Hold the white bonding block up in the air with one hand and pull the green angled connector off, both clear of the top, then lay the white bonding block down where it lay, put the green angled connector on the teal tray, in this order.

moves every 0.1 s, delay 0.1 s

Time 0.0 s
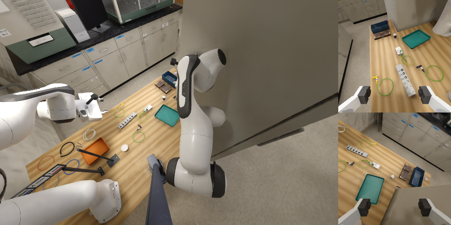C560 R510622387442571541532473591080e521621252 L392657355566558548548516414080e390559240

hold
L502500501
L509501507500498499500
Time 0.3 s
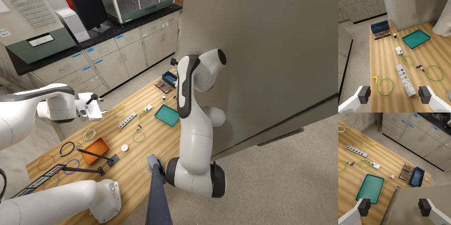C560 R510622387442571541532473591080e521621252 L392657355566558548548516414080e390559240

L520503515500496498500
L533505522499495497500
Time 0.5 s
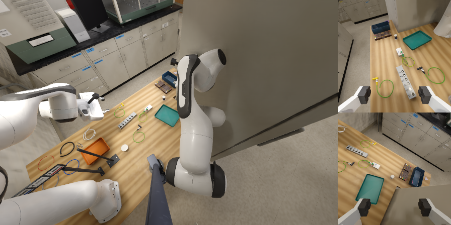C560 R510622387442571541532473591080e521621252 L395657358566557549550515415080e391559241

L543507524498493495500
L550509522498492493500
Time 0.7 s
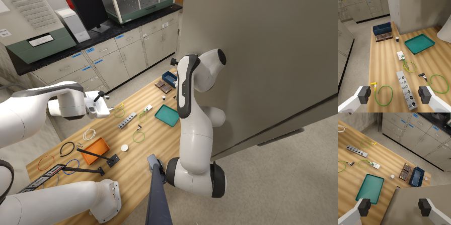C560 R510622387442571541532473591080e521621252 L403658363565556551554512417080e391560244

L551509517497492493500
L547508511496493493500
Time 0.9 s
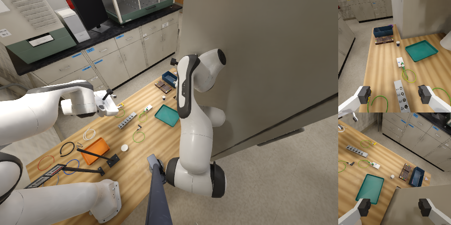C560 R510622387443571541532473591080e521621252 L414660367565554554560507420080e393561249

L535506506497495494500
L519503503499497497500
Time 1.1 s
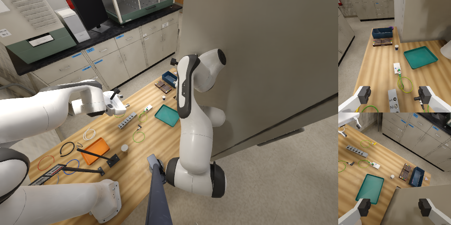C560 R510622387443571541532473591080e521621252 L423662369565552555564502423080e394562253

L507501501
L501500500500500500500
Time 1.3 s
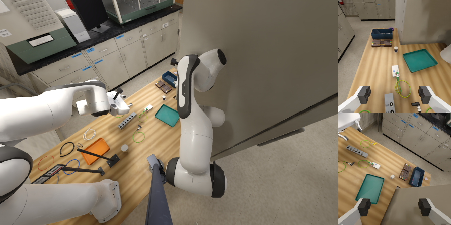C560 R510622387442571541532473591080e521621252 L426662370565552556565500424080e395562254

L500500499
hold
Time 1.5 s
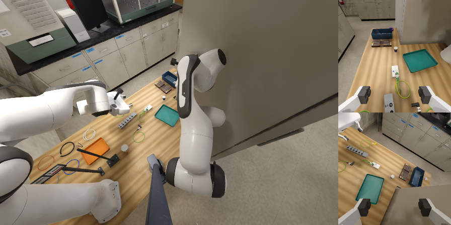C560 R510622387442571541532473591080e521621252 L427662370565552556565500424080e395562254

hold
R494502503
R487504506500499500500
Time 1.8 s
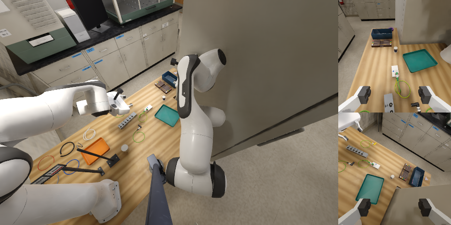C560 R510622387442571541532473591080e521621252 L427662369565552556565500424080e395562254

R476509510500498499500
R466515513500497499500
